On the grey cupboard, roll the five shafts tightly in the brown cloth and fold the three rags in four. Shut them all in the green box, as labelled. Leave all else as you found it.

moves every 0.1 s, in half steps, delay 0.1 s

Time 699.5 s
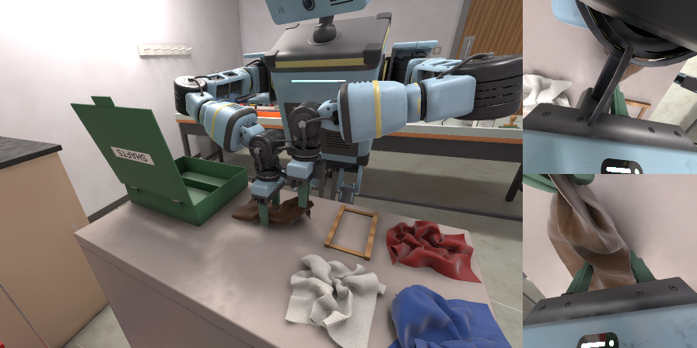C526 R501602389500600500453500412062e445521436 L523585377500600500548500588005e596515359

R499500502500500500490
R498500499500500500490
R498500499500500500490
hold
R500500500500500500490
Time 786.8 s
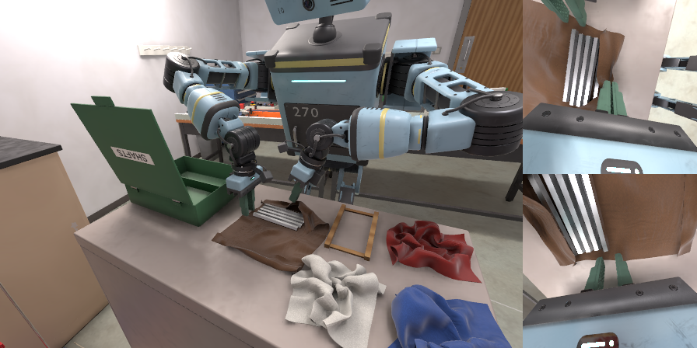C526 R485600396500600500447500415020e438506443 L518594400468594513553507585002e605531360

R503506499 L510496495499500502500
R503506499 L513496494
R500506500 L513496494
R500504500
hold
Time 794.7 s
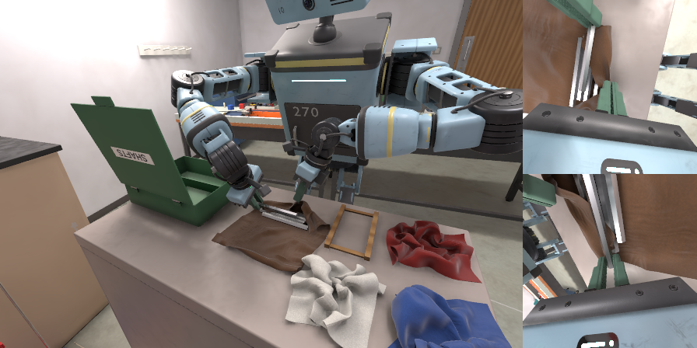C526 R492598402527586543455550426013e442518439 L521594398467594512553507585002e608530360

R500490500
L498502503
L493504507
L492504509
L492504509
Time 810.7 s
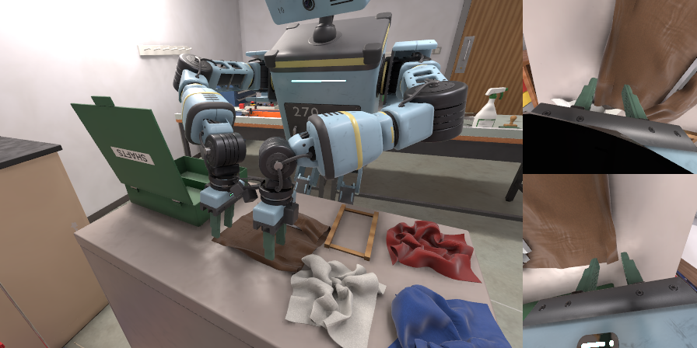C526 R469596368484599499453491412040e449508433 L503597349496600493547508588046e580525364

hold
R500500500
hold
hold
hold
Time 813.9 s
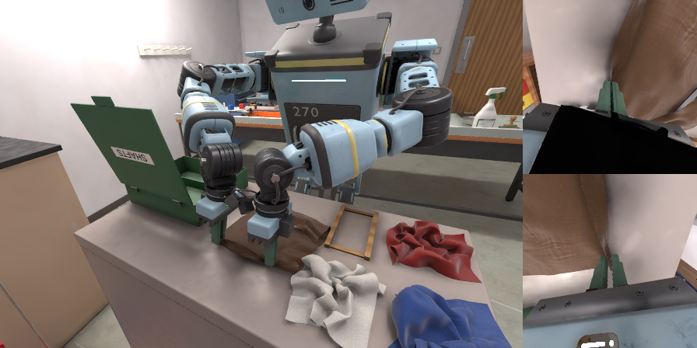C526 R468600365484599499453491412010e452512431 L501600345496600492546509588002e576528366

hold
hold
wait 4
R502480504 L502484504e502484497
R505458508503500499500 L505464508501500498500e507474493
R506448509 L505454508503500499500e507472493
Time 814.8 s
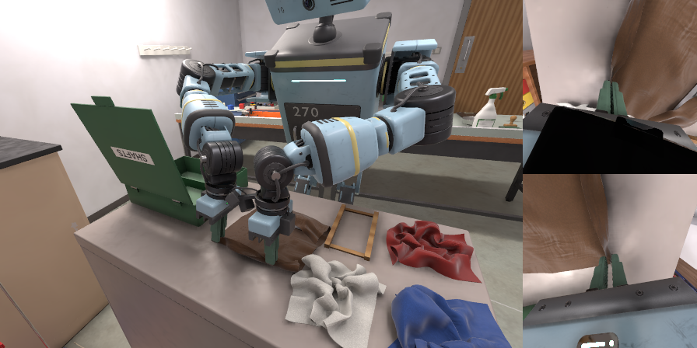C526 R468595366484599500453492412009e451509431 L501597345496600492546509588002e577525365

R508450510503500499500 L508456510504502498500
R514444516502500497500e490456515 L512448515504502498500
R520442529503500495500 L518444528504502498500
R522436533503502495500 L522440533504502498500
R523438535505502496500 L522440533504500498500
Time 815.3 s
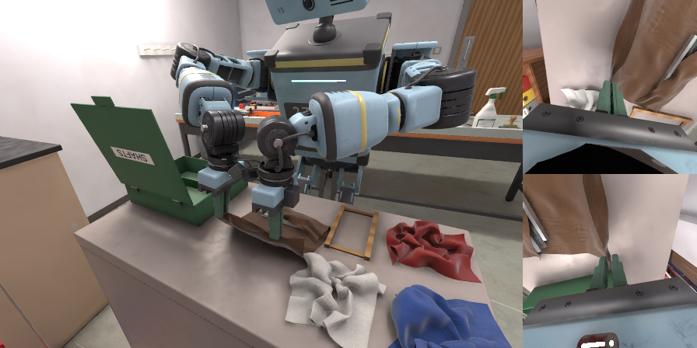C526 R472581371486599501453495412009e449501434 L505584350497600495548505588002e581519364

R528446541505502496500 L525450539505500496500
R533456549503502495500e486462526 L529460547505502496500e513488494
R535458553502502494500e486462526 L533462549504504498500e529476492
R535460553502502494500e486468526 L535464550504504498500e530468493
R539474558500502496500e486474526 L537476554503502499500e533478493
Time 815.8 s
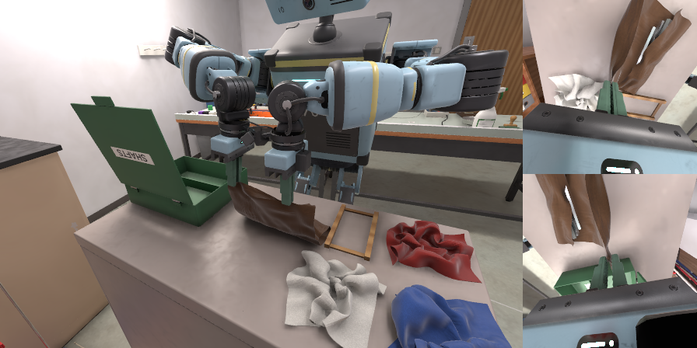C526 R481567385491600504451499413009e444488443 L513570364500600499550501587002e590510361

R540484561494502498500e488472526 L537486557498502503500
R542492562494504498500e490476524 L539492558495502504500
R542492562494504498500e494476520 L538492560493502503500
R544510565491502499500e495484516 L540512561493504503500
R544524565487502501500e500488507 L540526561492504505500
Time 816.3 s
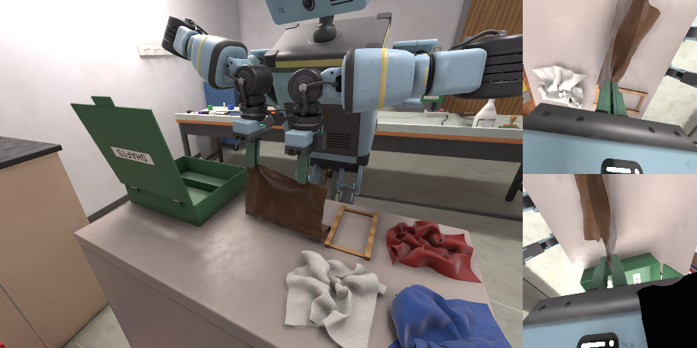C526 R492565403492600497449493414009e441482449 L524568380496600494552507585002e599507359

R546534567489502502500e510490495 L540534563492502505500
R544534565490502501500 L540532561490502505500
R534536555490502501500 L533534549492502505500
R527538540492502502500 L523534535494502506500
R522538533493502503500 L520536529492502505500
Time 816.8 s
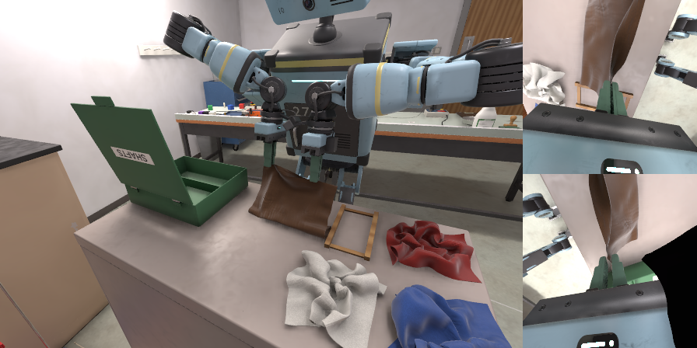C526 R502573417490599487447484416009e444481447 L533577394491599487553516584002e600510359

R521540530492500502500 L518536528492502505500
R518542528491500504500 L516538527492502505500
R514544523492500505500e531524463 L513540520492500505500
R512546519492500505500 L511540516492500505500
R511544516492500505500 L509540515492502505500
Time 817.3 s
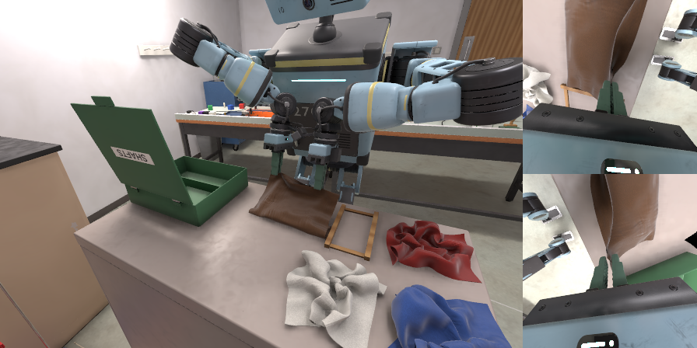C526 R507585425486597480448476418009e451486438 L537587401487597479553524581002e598517359

R507538511492500505500 L505536510492500505500
R501530503492500505500 L501528503492500505500
R498526499492500505500 L498524499492500505500
R498524499492500505500 L499522497492500505500
R500514500 L499514497
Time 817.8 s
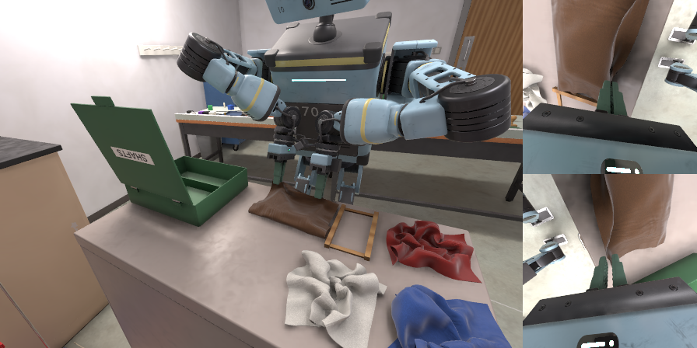C526 R508595426482594472449466421009e457497430 L538596402482594472551533579002e595525360

R500504500 L500504500499500502500
R500500500
hold
hold
R498506499 L499506497
R498514496e502506497 L496512495
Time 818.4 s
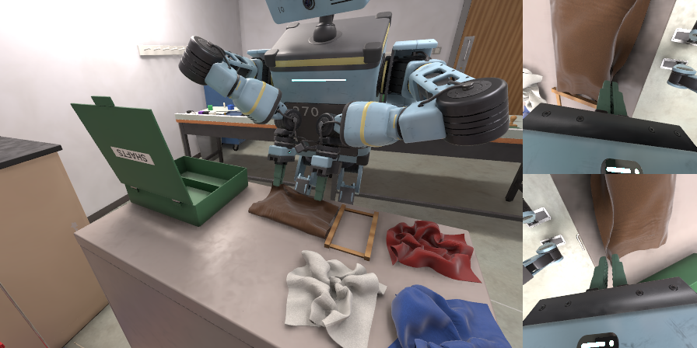C526 R508596426481594471449466421009e458498429 L538597402481594471551534579002e595525360

R497518493e500506496 L497514493
R497516493 L499512494
L498508496
hold
hold
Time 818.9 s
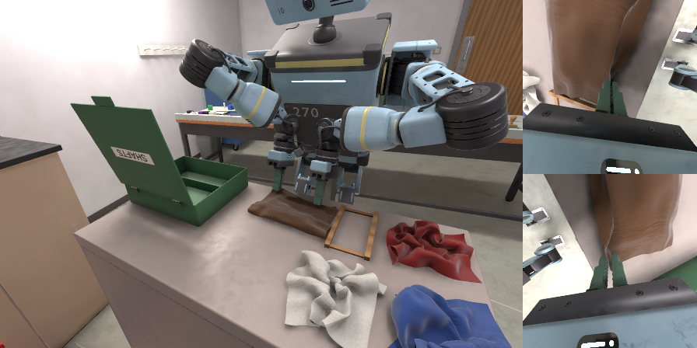C526 R507599425481594472449466421009e458500429 L537600401481594471551534579002e595527360

hold
R501500503500500500510 L502500504500500500511
R503500507500502500520 L505498508500500500521
R505500508 L505498508
R505500508498500499512 L503500507500500500515
R503502507 L505500508e494496501
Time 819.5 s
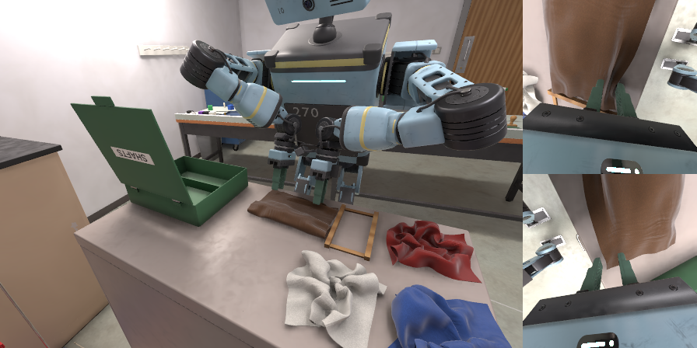C526 R508599427481594471449466421039e459501428 L538600402481594472551534579034e595528360

R503500507500500500508 L505498508500500500510
R505490508 L505490510
R505484510 L508484514
R503488507
R501496503 L502496504
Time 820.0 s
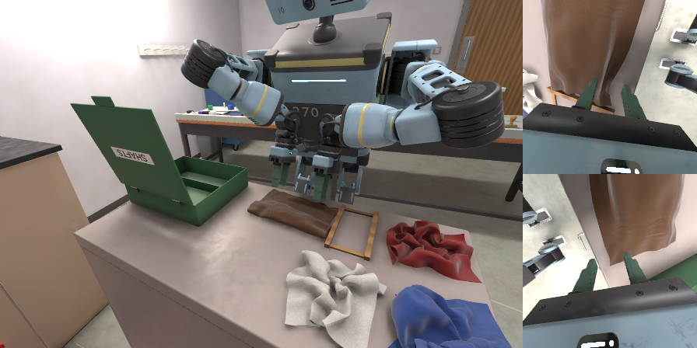C526 R509597429481594471449466421047e459500428 L539597405481594471551534579044e593526361

hold
hold
R497486486505500496506 L492488490504500498508
R493472474510500495512 L486474481509500494516
R491468469511500493500 L482468479511500493500
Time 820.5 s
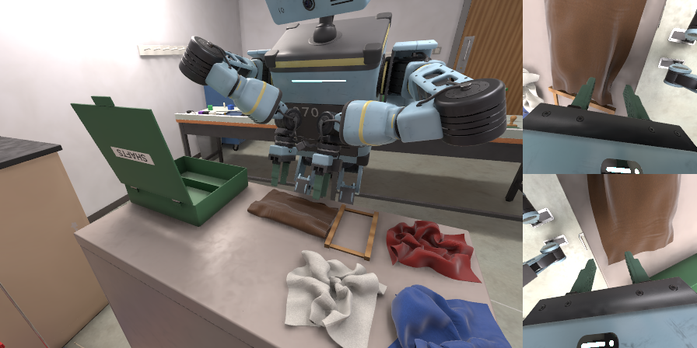C526 R508594426483595475448470420059e456496431 L538594403483595474552530580060e595524360

R493470467513500491508 L481472478513500491508
R487482449514502490500 L472484466514502490500
R482496432516502489508 L461494449516504489508
R477502424517502487500 L456500442516504489500
R477502424517502487508e486512508 L456502442516502489508e490492501
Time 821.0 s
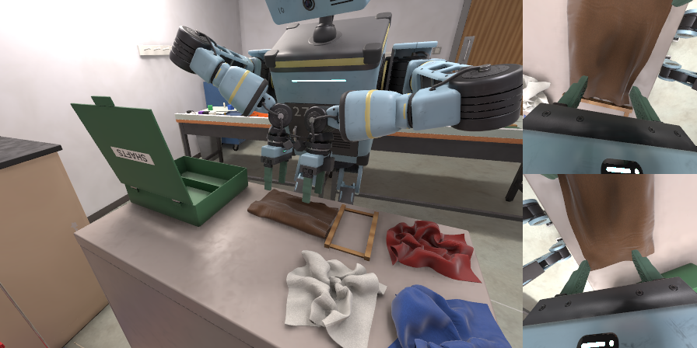C526 R505590413492599487445485418075e450491437 L531591394492599487555516582076e597519359

R479502425516502489500 L457502444517502487500
R480502431515502491500 L461500449516504489500
R486502458509502494500 L477500469510502495500
R495500485 L492500490
R500498500500500500500
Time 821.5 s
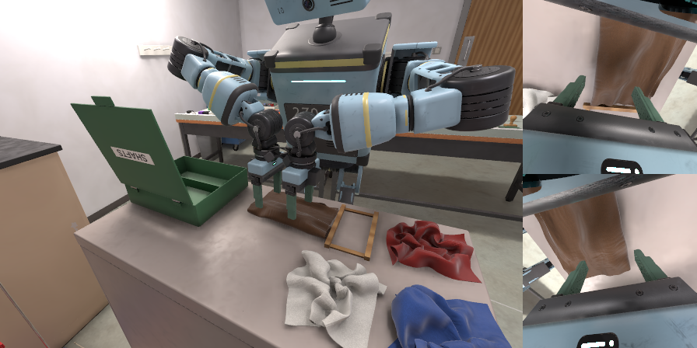C526 R500590397501600500442500418083e447497437 L522591382500600500557500582084e593519360

hold
hold
hold
hold
R498512499500500500496 L499512497500500500496
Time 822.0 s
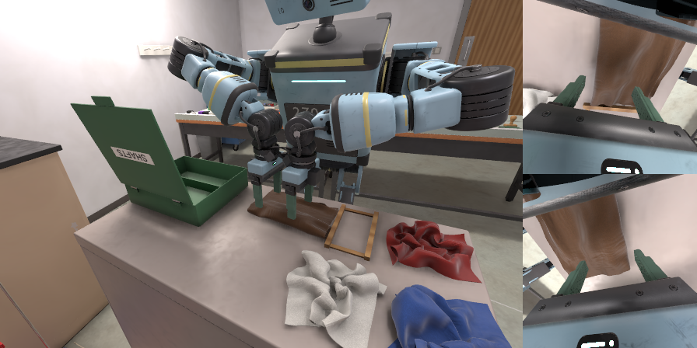C526 R500590397500600500443500418083e447497437 L522591382500600500557500582084e593519360

R498524496500500500492 L496524495500500500492
R498530496 L496530495
R496526495499500502500e508512491 L496526495
R499516497e510502492 L498514496
Re505502496
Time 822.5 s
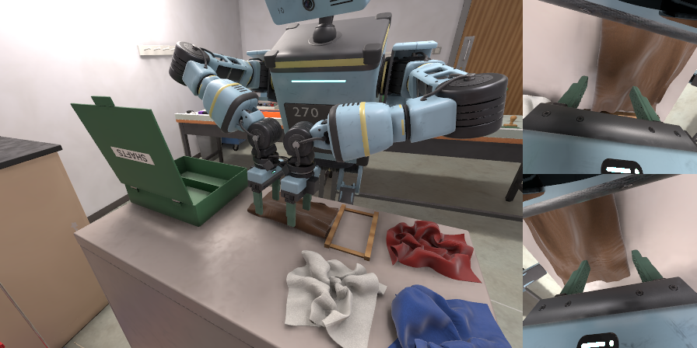C526 R500596396500600500442500418075e448500435 L521597381500600500558500582076e592523360

R500500500 L500500500
hold
L500502500
R500504500 L500506500
R500508500 L500508500
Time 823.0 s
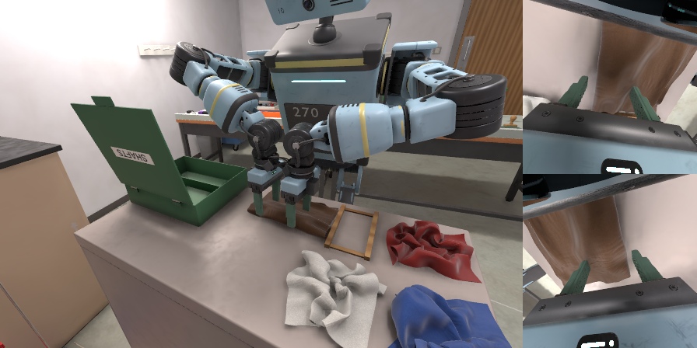C526 R500597396500600500442500418075e448500435 L521597381500600500557500582076e592523360

R500510500 L499510502501500498500
R500510500 L499510502
R500510500 L500510500
R500510500 L500510500
R500510500 L500510500
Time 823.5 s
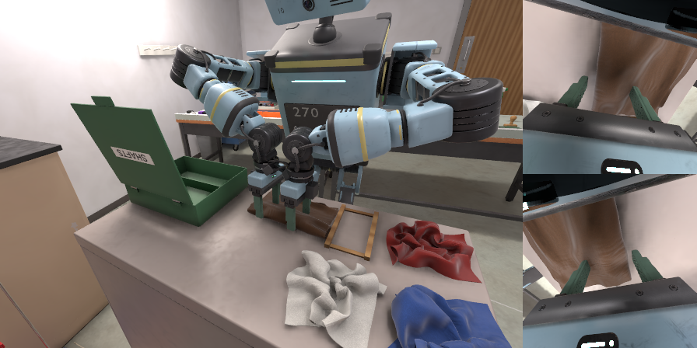C526 R500599396500600500442500418075e448502435 L521600381501600500557499582076e592524361

R500510500 L500510500
R500510500 L499512502
R500508500 L499510502
L500506500
R498502499
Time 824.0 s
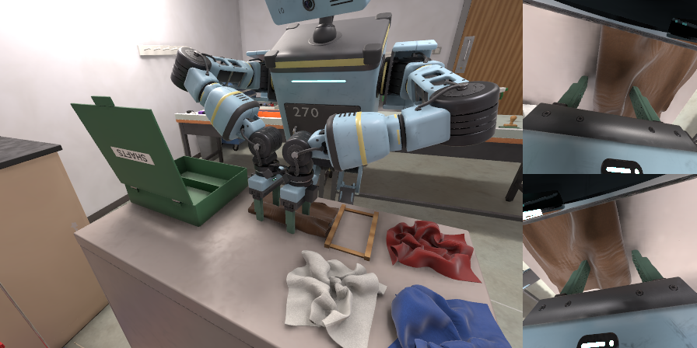C526 R500601396500600500442500418075e448504434 L521603381500600500558499582076e591526361

R498502499500500500500
hold
R498502499500500500496 L500500500500500500496
R500502500 L502500501
R501502503500500500495 L503500502498500499495
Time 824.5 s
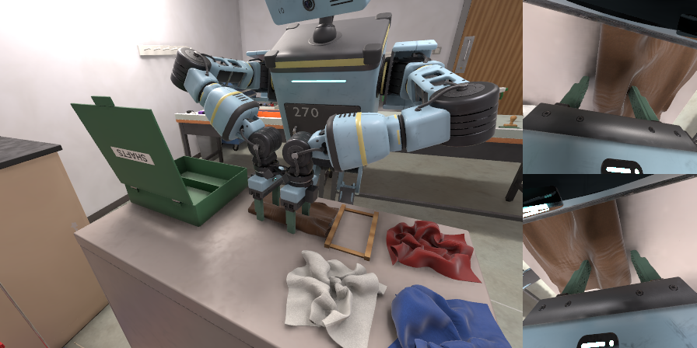C526 R500601396500600500442501418072e448504434 L521603381501600500558499582072e591526361

hold
R501502503501500498493 L501500503499500502496
L502500504
R501502503502500501497 L502502504500500500496
R502502504502500501500 Le497494501
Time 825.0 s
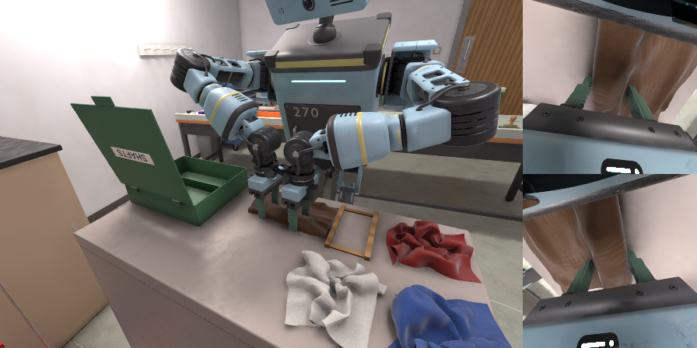C526 R500601397502600501443502418059e448504434 L521603382500600500557500582060e592526361

R502502504501500498493 L502502504500500500491
R502502504501500498500 L502500504
R502504504502500501496 L504502505500500500496
R502502504
R503502502501500498500 L502502504
